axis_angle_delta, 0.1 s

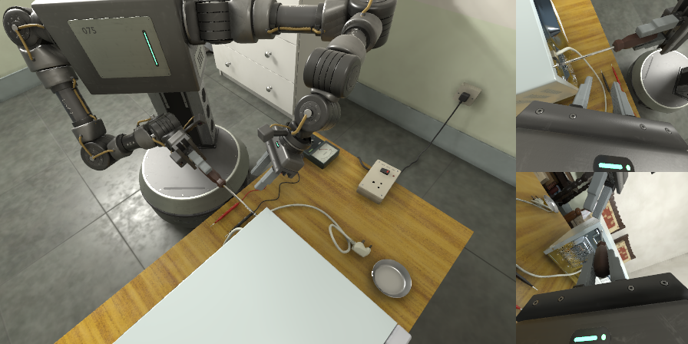R 423 239 254, 73 69 -1, 17 -16 97, 22. L 454 367 267, 21 -60 -77, -97 -24 -8, 35. Camera 821 407 801, -58 -6 -81, -3 100 -6

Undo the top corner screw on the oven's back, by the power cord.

right position: 0.1 0.1 0.1; rotation: -0.66 -0.75 0.00 8.4; gripper: 1.2
